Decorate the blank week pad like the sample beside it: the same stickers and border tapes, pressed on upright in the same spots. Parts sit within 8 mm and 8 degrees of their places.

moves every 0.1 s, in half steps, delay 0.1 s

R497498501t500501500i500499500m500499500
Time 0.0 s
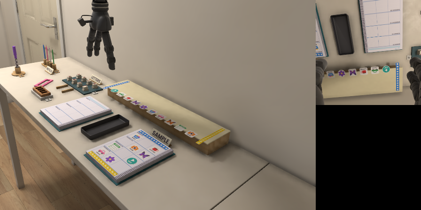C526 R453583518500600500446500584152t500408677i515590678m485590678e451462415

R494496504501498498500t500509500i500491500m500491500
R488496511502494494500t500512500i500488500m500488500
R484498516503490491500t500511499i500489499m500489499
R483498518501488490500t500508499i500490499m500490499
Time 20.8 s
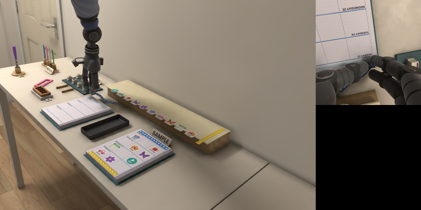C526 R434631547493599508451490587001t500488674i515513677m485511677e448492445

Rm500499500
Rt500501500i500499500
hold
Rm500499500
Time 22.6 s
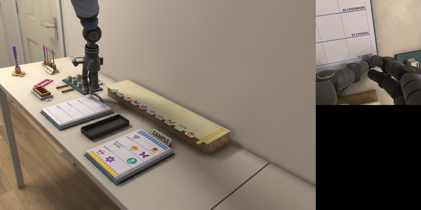C526 R434631547493600507451491587000t500489675i515512677m485509677e447491446

R500486500495500496500t500502499
R502486501495500496500t500499500i500500501m500500501
R502486501495500496500t500499501
R502484501495502496500t500499501
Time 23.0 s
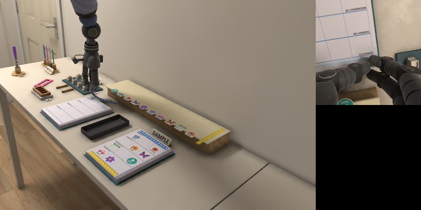C526 R435628547496600503451495587000t500492674i515509676m485507677e445489449

R504480501497504497500
R506472500499508497500t500501500i500499500
R509466499499510497500m500499500
R511464499499510497500
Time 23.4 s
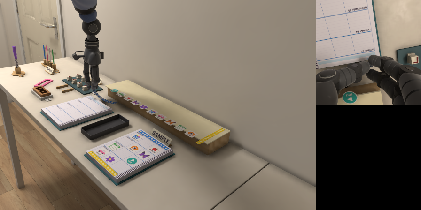C526 R437624547498600501454498589000t500491675i515509677m485507677e444486450

R511466499499508497500e495482502
R511466498499510497500t500501500
R513464498498514495500m500499499
R516462497498516495500
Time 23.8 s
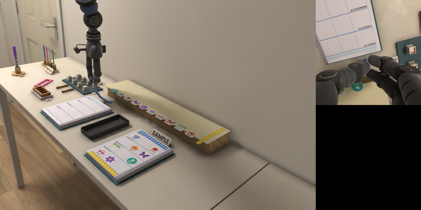C526 R440617546500600500461500592000t500492675i515508677m485507678e444481448

R516462495499516497500i500499500
R515464494499516497500m500499500
R515464493497516497500
R515464493499518497500
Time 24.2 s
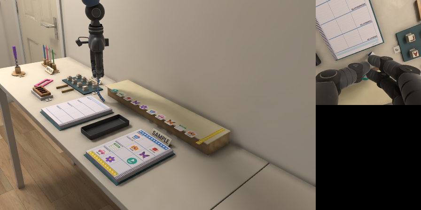C526 R444609545502600499473501596000t500492675i515508677m485507677e444477446

R516464491500518500500t500501500e501486490
R516468484498518499500
R518472479498518499500
R522478465500516500500m500498500
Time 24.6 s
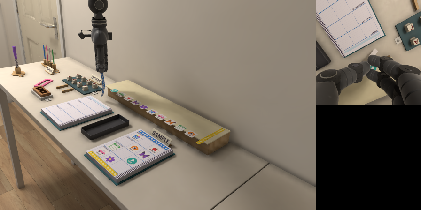C526 R448602543503600498486502599000t500492675i515508677m485507677e444473443

R529484453500514500500
R531488445500512500500t500502500
R531490445500510500500i500499500m500498499e519496451
R530492449500508500500t500502499e515494456
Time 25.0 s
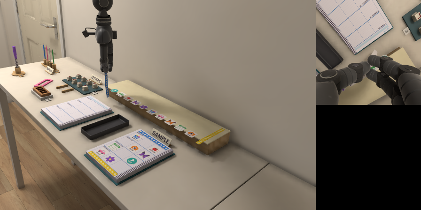C526 R455598533503600498497502600000t500492676i515508677m485506678e449472433

R529494451498508499500t500502499i500498500m500497499
R527496452498508499500
R527496457500506500500
R527498457500504500500
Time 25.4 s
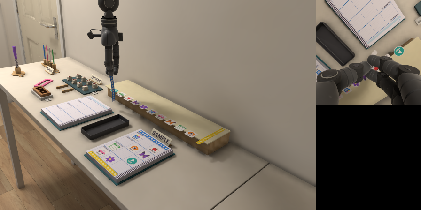C526 R462598521503600498504502600000t500493676i515507678m485506678e452471422

R526498456498504499500i500498499
R525496458498504499500t500503499e509500467
R524496462500506500500e507496467
R519496468m500497499e506502475
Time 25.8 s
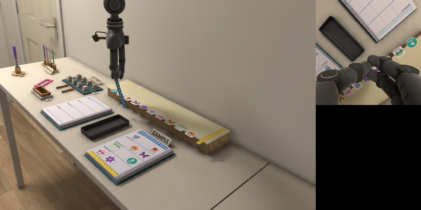C526 R468598511503600497507503600000t500493676i515507677m485506678e455471413

R514496477500502500500
R506496489i500498499
Rt500503499
Rm500496498
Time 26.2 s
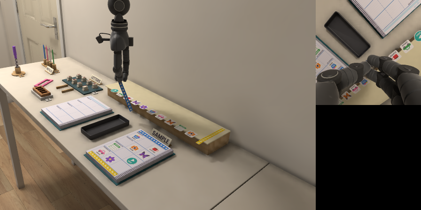C526 R472597506502600498509502600000t500493676i515507677m485506678e456470408

hold
R497498501t500504498i500497499
R495506502498500499500
R492516504497500497500
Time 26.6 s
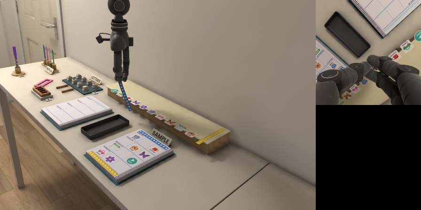C526 R472597506502600498509502600000t500493676i515507677m485506678e456470408

R491520508497502497500t500502499i500499499m500498499
R488522511495502496500
R485522514496500494500
R485518514496500494500
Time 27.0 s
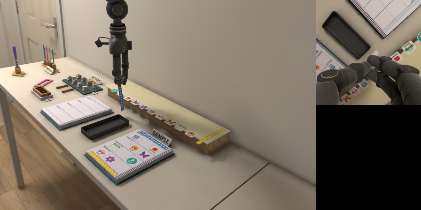C526 R471602508504600495510505599000t500493676i515507677m485506678e455473413

R485514512i500498500m500497499
R485510514497500497500
R485508514497500497500
R485506512497500497500t500503499i500498499
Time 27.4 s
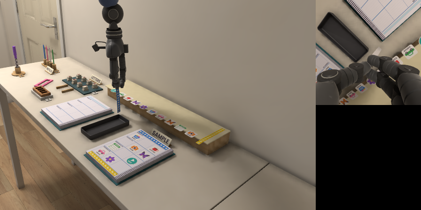C526 R468606511507599492510507599000t500493676i515507677m485506678e454475419

R489504507e495504521
R495500502
Rt500502499
hold
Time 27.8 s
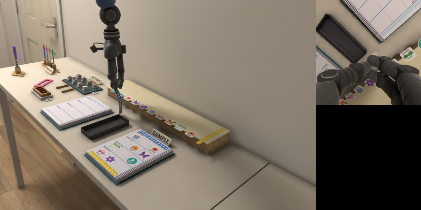C526 R467608512508599491511508599000t500493676i515507677m485506678e453475422

hold
hold
R497496503497500501500
R495496502495502502500
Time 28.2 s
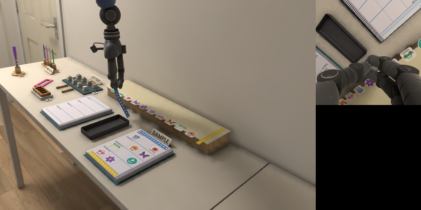C526 R467608512508599491511508599000t500493676i515507677m485506678e453475422

R495498502494502504500
R494498504494502506500
R494498504494502506500
R495498502494504506500
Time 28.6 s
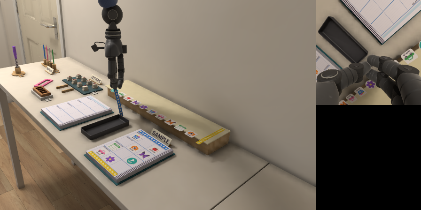C526 R466607513504599487511513599000t500493676i515507677m485506678e452476426

R494500504491504508500
R494500504491504508500
R494498504494502506500
R495496502494502504500e488500530
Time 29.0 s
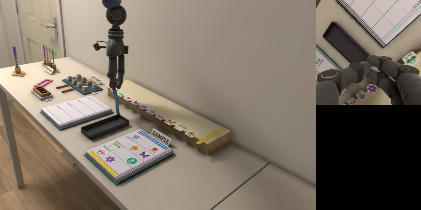C526 R465608513498598481513519597000t500493676i515507677m485506678e451478432

R495496502494502504500e485494533
R495496502497502503500e486492529
R496498501497502503500e488494523
hold
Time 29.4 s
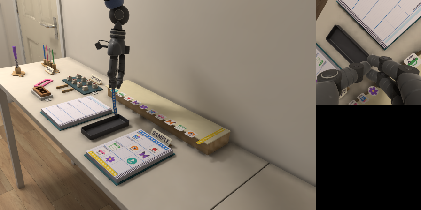C526 R465608514495597477514523596000t500493676i515507677m485506678e448475437

hold
hold
hold
hold
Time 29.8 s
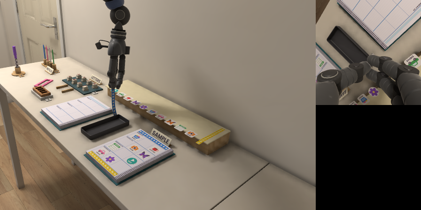C526 R465608514493597477514524596000t500493676i515507677m485506678e447475438

R490496509499500497500
R481494519
R471492528497500497500
R465492535497500497500
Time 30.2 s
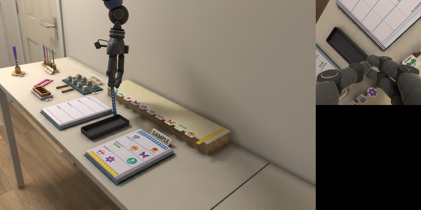C526 R463607516494597476514524596000t500493676i515507677m485506678e447475440

R462492538497500497500
R462494536495500496500
R468496533e473502548
R474498527499500497500e473492542
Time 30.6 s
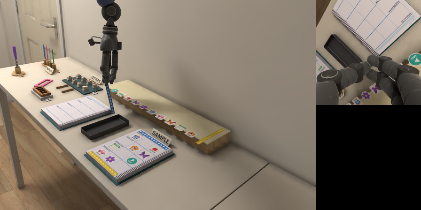C526 R456606523497596473515527595000t500493676i515507677m485506678e442475449

R478496520499500497500e475490536
R479496518e478496535
R481498519499500497500e482502528
R482500517e485506526
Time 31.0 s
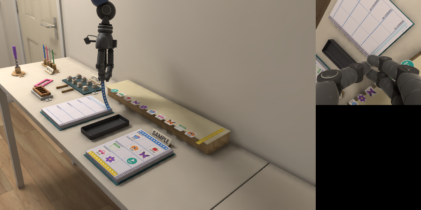C526 R451606529498596472516528595000t500493676i515507677m485506678e437472456

R482500517
R482502517
R482508515
R484514516
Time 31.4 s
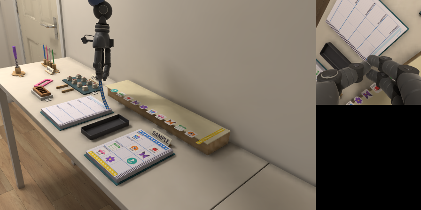C526 R448607532499596472516528595000t500493676i515507677m485506678e434472460

R484522516
R482528517
R478534520
R478540522502500501500
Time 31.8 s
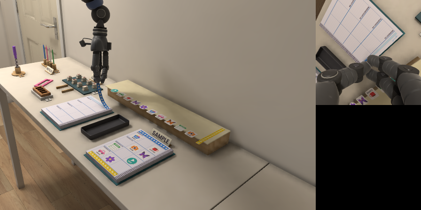C526 R445612536499596472516528595000t500493676i515507677m485506678e433477464

R478544522503500503500
R476544519503498503500e493540521
R478540520505500504500
R478536520505500504500e504548506
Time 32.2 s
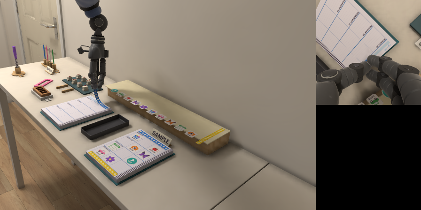C526 R440622541497596473515527595000t500493676i515507677m485506678e431485468

R482528517506500502500
R485520514504500501500
R491506508
R495500502502500501500
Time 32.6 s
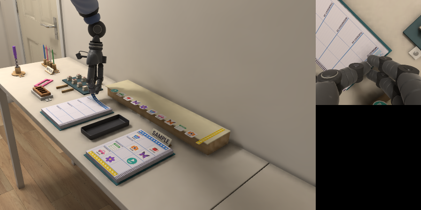C526 R437629545495597476514525596000t500493676i515507677m485506678e432492469

hold
hold
R496500499500496500500m500498499
R494500498502490501500t500501500i500499500m500499500
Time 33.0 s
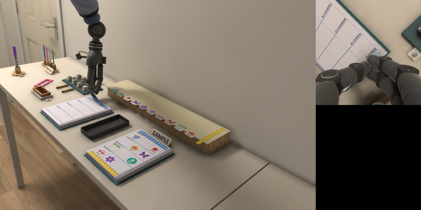C526 R437629545494597477514524596000t500493676i515507677m485506678e432492469

R495500496504480499500t500499500i500501500m500501500
R496500494506472500500t500498500i500502500m500502500
R495502496509468499500t500496500i500504500m500504500
R496502499511466499500t500495500i500504500m500505500
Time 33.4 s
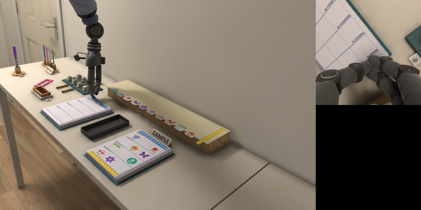C526 R436630544497598479500521598000t500492676i515508678m485507678e433490467

R498502499510464501500t500492500i500508500m500509500e507484485
R498504499512466502500t500493500i500509500
R495504502514468503500i500509500e523506470
R496504505516468503500t500497501i500507501e533522458
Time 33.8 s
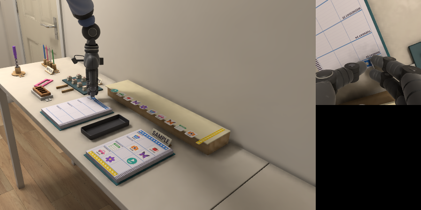C526 R436631544501599487474513596008t500484676i515515677m485514678e436486463

R499506504516470503500i500505501
R499506504515474505500
R496500505509484503500
Ri500501500
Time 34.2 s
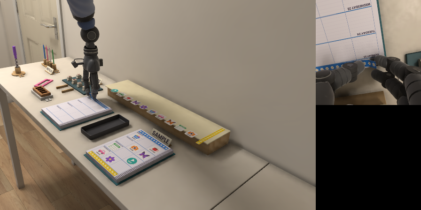C526 R436633545500600498452502588015t500481677i515521678m485517678e442488455

Ri500500501
Ri500499501
R498500499502500501500t500503499i500499500m500499500
R500504500505500504500t500501500i500496499m500501500
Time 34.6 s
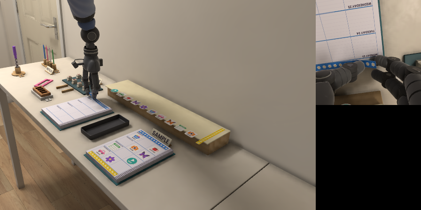C526 R436633546500600500450500587015t500481677i515521679m485517678e442488454

R500506500508500507500i500495499m500501500
R501506498510500508500t500499500
R501504498510500508500t500495500i500501500m500504500
R497502501507500504500t500488500i500509500m500509500
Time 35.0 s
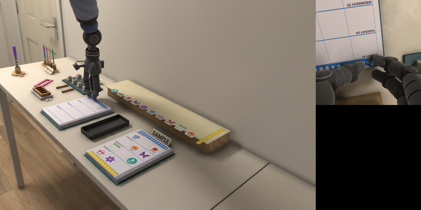C526 R436635545495600505450493587012t500483676i515517678m485517678e446490448

R494502504503498503500t500486500i500511500
R494502506502496501500t500486501
R494502504500496500500t500489501i500504500
R495500502t500491502
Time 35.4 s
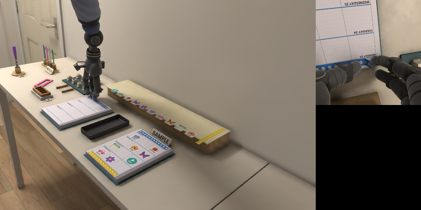C526 R436635547493599508449489585029t500474675i515526678m485525678e447492446

R495500502500498500500i500499500
Rt500494502
Rt500495502
Rt500496502
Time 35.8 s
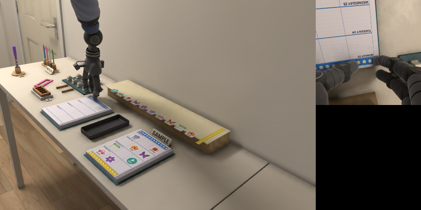C526 R435634547493599508448489585034t500469676i515526678m485526678e447491447

Rt500497502
R498502499t500500501i500496500m500496500
R498492499t500510501i500489500m500488500
R496482499t500512500i500489500
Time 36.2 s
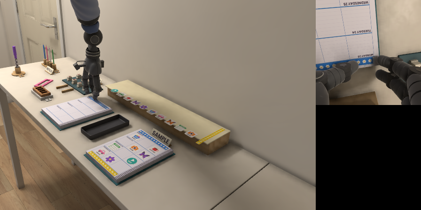C526 R435634547493599508448489585032t500470677i515524678m485524678e447491447

R490482503501506498500t500513500i500495500m500495500
R487490508503510497500t500506500i500496500m500496500
R483500513503508497500t500501500i500499500m500499500
R483504513t500504498i500495499m500494499
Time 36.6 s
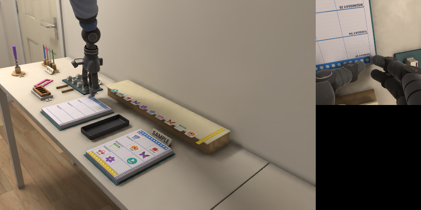C526 R434632548495599510452489587010t500483677i515516678m485515678e447490446

R488506511t500502500i500498500m500499500
R494508506t500505498i500497499m500497499
R496512501t500508497i500495498m500495498
R498514499t500500501i500501500m500501500e497514508
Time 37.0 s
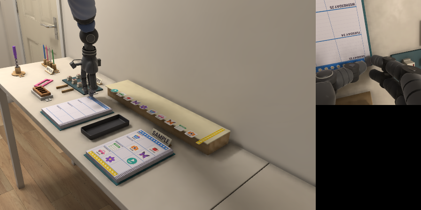C526 R432634550495599510452489587004t500486676i515513677m485512678e446492448

R498510499t500497502i500502501e494506511
R496500501500498500500e495502509
R496492499500488500500t500493503m500502501e499500502
R500484494500476500500t500493503e497486503
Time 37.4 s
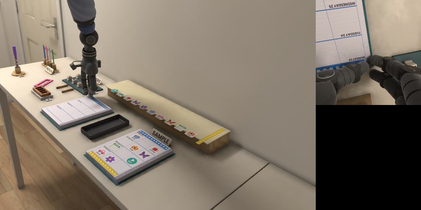C526 R432635550495599510451489586002t500489675i515513678m485513678e445492449

R508486482500470500500e499480496
R515494474500472500500t500500499e503488491
R513506481500482500500e504504493
R505516491500490500500t500502499e501516504
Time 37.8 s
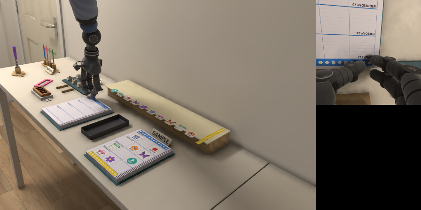C526 R435634546493599508434489575007t500483677i515513678m485514678e446488447

R498512499e500518506
R495504502500498500500
R496494501500488500500
R498486495500476500500t500498502
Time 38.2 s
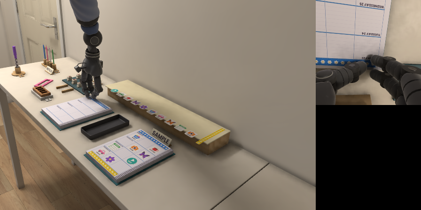C526 R435635545492599508431489572005t500486676i515513678m485514678e446489447

R508486484500472500500t500499501e506500487
R517494474500472500500e515514475
R513508479500482500500e511522485
R503516492500492500500
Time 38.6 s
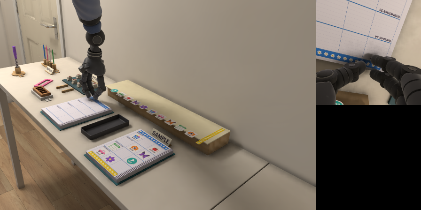C526 R438634541491599506418489556007t500484677i515513678m485514678e447488444

R498512499
R496506501500496500500
R496496501500488500500
R498486495500478500500
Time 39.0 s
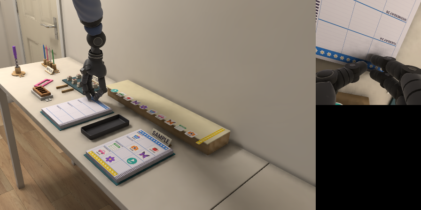C526 R438635541491599506416489553005t500486676i515513678m485514678e448489444

R508486484500472500500e503494491
R517494474500472500500e515516475
R513508479500480500500e511524485
R505516491500490500500e501516503
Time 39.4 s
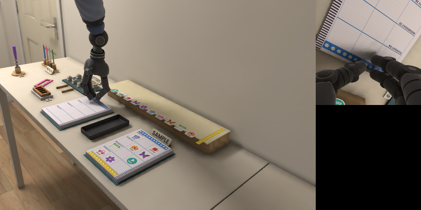C526 R441634537490599504407489535006t500485677i515513678m485514678e449488441

R498512499e497510509
R496506501500498500500e498508506
R494496500500488500500e499502502
R498486495500478500500t500497501
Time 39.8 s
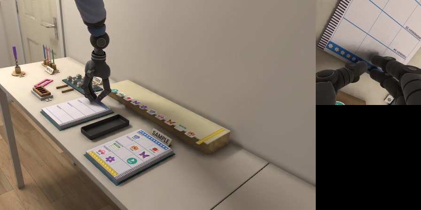C526 R441635536490599504405489531004t500487676i515513678m485514678e449489441

R510486482500472500500e503496492
R517494474500472500500e511512480
R513508479500482500500t500501500e511524485
R505516491500492500500t500501500e504524499
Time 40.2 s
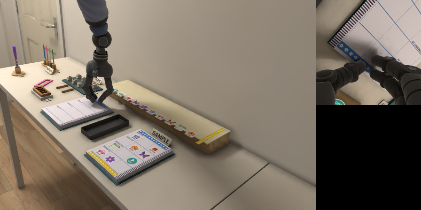C526 R444634532489599502401489511007t500484677i515513678m485514678e450488438

Re500516506
R494506500498496499500
R494496498500488500500t500498501
R498486495500478500500e501502496
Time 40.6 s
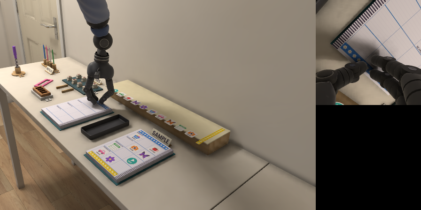C526 R445635531490599501401490507005t500486676i515513678m485514678e451489438

R510486482500472500500e506508487
R518496472500472500500e507506485
R513508479500482500500
R505516491500490500500
